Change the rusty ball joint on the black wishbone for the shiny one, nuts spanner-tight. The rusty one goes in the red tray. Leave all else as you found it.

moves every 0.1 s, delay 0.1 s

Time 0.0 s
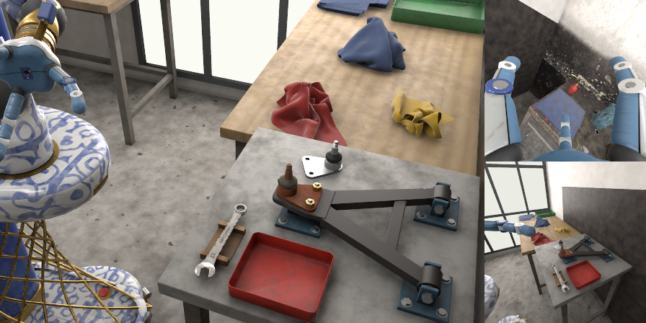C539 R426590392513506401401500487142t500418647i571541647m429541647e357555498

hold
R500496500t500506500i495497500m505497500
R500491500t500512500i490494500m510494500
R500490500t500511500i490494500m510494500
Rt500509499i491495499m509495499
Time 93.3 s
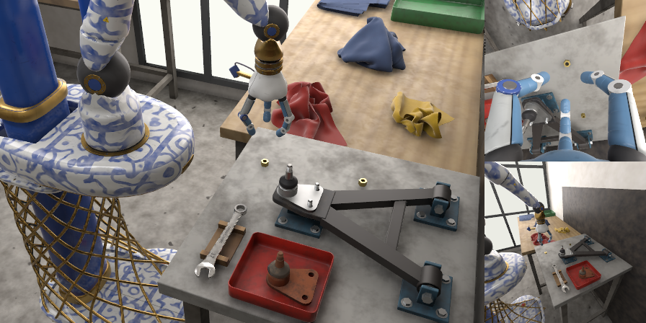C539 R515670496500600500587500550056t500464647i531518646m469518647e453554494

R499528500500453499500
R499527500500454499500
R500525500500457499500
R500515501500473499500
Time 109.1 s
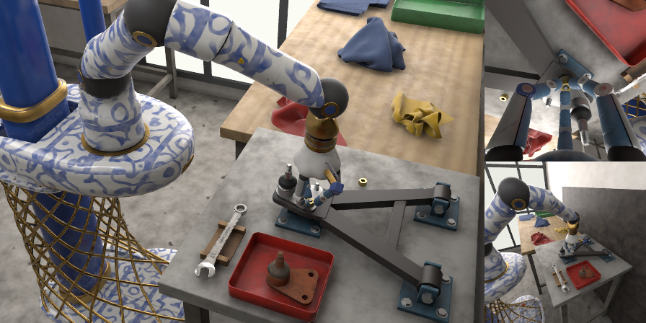C539 R537680446497600504405496531013t500486646i513507646m487507646e466581446

R500500500498555503500
R500500500499555503500
R500500500499555502500
R500500500498555502500
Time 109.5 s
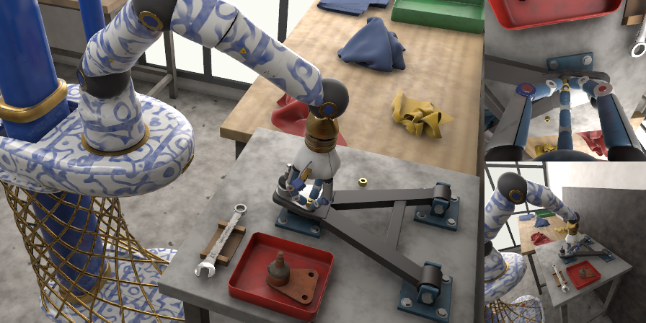C539 R537680446497600503458496591013t500486646i513507646m488507646e469577452

R500500500498555503500
R500500500499555503500
R500500500499555502500
R500500500498555502500
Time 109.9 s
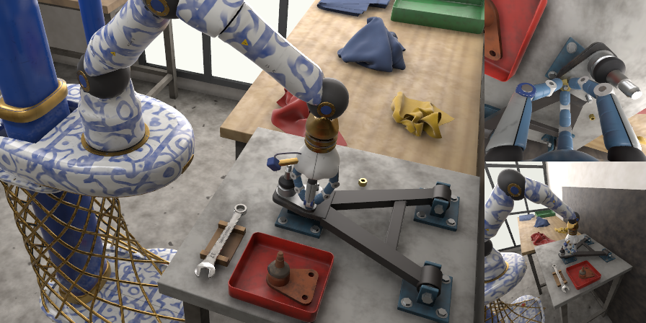C539 R537680446497600503537498593012t500486646i513507646m488507646e472574458

R500500500498555503500
R500500500499555502500
R500500500499555502500
R500500500498555502500t500511494m515494492
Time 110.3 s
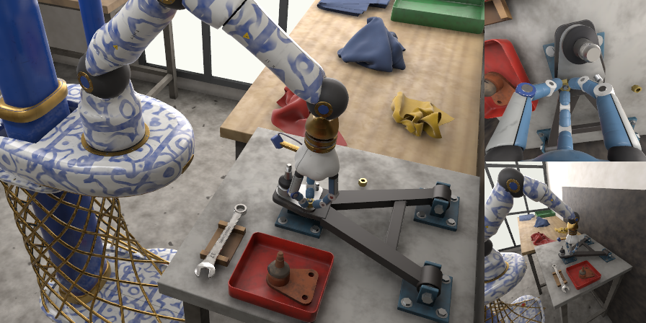C539 R537680446497600503593501536012t500486646i513507646m488506645e474573465

R501500500498555503500
R500500500499555502500
R500500500499555502500
R500500500498555502500
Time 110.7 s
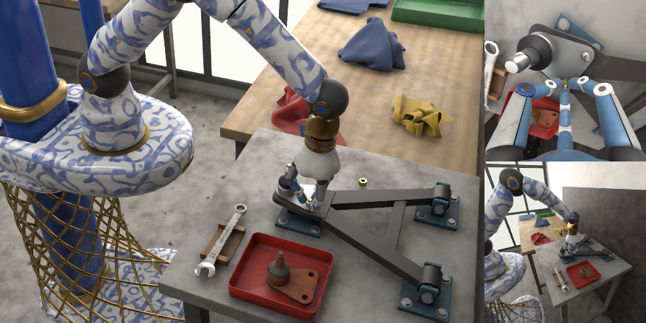C539 R537680446497600504590504457012t500486646i513507646m488507645e477572470

R501500500498555502500
R500500500498555502500
R500500500498555502500
R500500500498555502500
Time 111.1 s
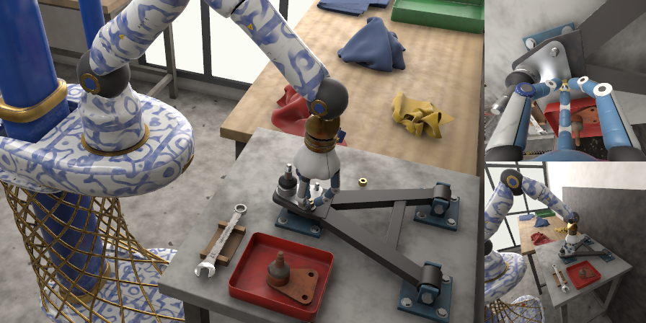C539 R537680446497600503530504405012t500486646i512507645m488507645e480572476

R500500500498555502500
R500500500498555502500i487491492
R500500499498555502500
R501500499498555502500
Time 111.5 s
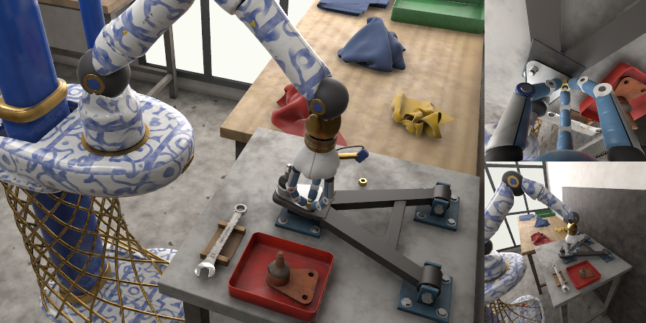C539 R537680446497600503451501413012t500486646i512507645m488507646e483573482

R501500499498555502500
R500501500498555501500
R500501499498555501500
R500500499498555502500
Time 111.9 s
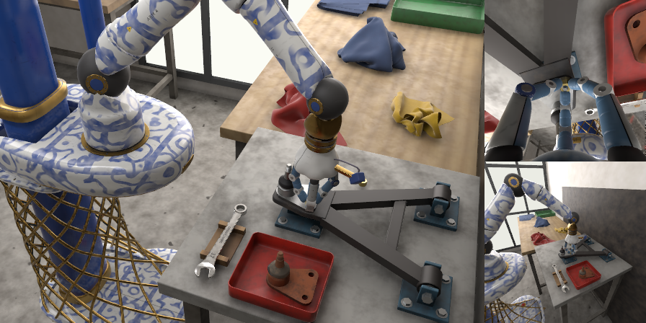C539 R537680446497600503403498476012t500486645i512507645m488507646e486575488

R500500499498555502500
R500500499498555502500
R500501499499553502500
R500500499499535501500e508509513
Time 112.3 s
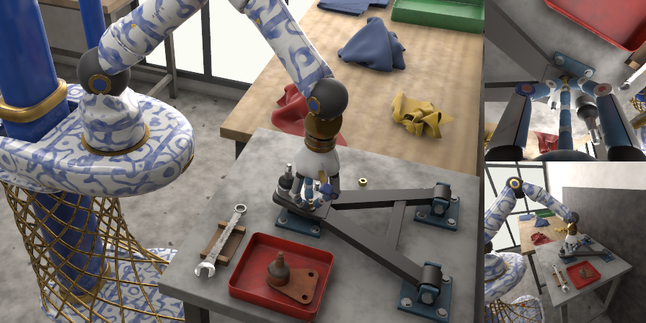C539 R537680446497600503416496554012t500486645i512507645m488507646e489577494

hold
hold
R500500499500500501500
hold
